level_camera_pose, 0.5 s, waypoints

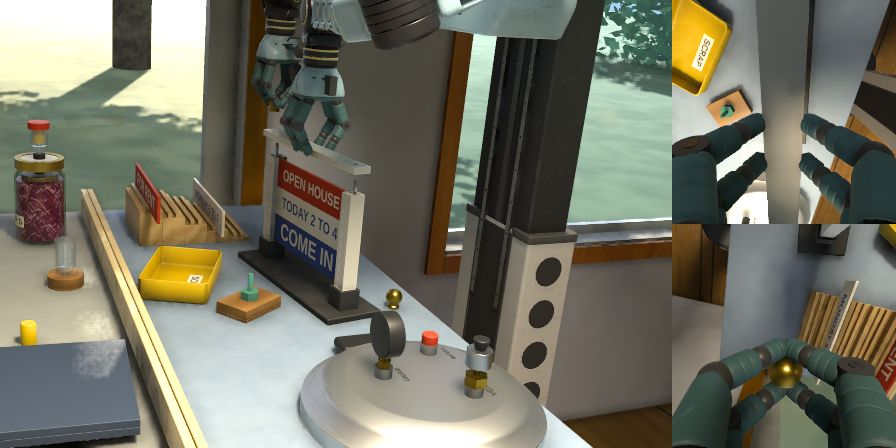R -101 274 1672, -1 100 0, -81 0 -59, 0, tips 19 -4 129, 19 6 130, -19 6 130, -19 -3 129. L -14 296 1378, 0 100 -2, 86 1 52, 24, tips 19 19 130, 19 -21 131, -19 -21 131, -19 19 130. Base. Camera 556, 2 30 95, 100 -8 0
R475569668499600500419500441000t500500500i500500500m500500500r500500500 L497574595500600498586501552024t500500500i500500500m500500500r500500500 B500500500

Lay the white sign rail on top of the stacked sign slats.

R475568668t500524482i500463469m500463469r500535469 L497575596499600500585501552009t500473487i500544470m500544472r500459474
